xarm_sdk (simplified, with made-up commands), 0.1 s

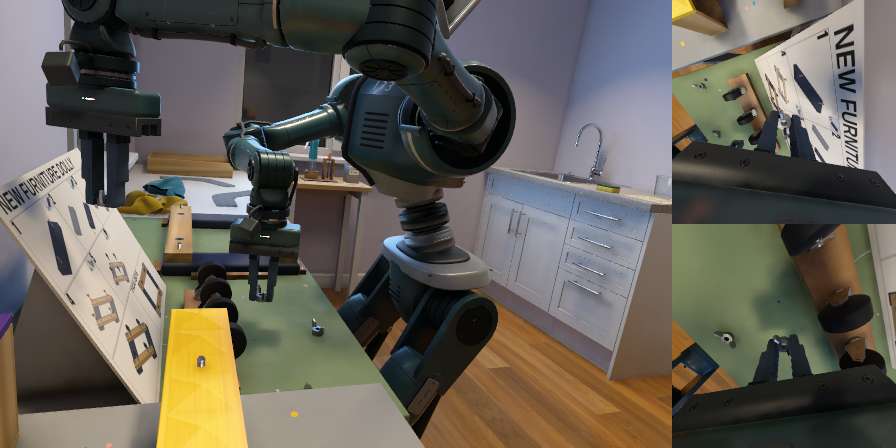R 335 145 63, 0 0 -100, 96 -27 0, 17. L 552 290 251, 0 0 -100, 86 -50 0, 17. Base. Camera 474 867 370, -33 -92 -23, -94 31 11
right.set_servo_cartesian([334.6, 145.4, 63.5, 179.7, 0.0, 74.4])
right.set_gripper_position(129)
left.set_servo_cartesian([552.0, 290.4, 251.0, 180.0, 0.2, 59.7])
left.set_gripper_position(129)
base.move(0.0, 0.0, 0.0)

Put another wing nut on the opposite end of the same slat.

right.set_servo_cartesian([333.9, 146.2, 63.6, 179.6, 0.1, 74.3])
right.set_gripper_position(91)
left.set_servo_cartesian([551.2, 291.5, 251.2, 179.9, 0.3, 59.7])
left.set_gripper_position(91)
base.move(10.1, -11.2, 0.0)
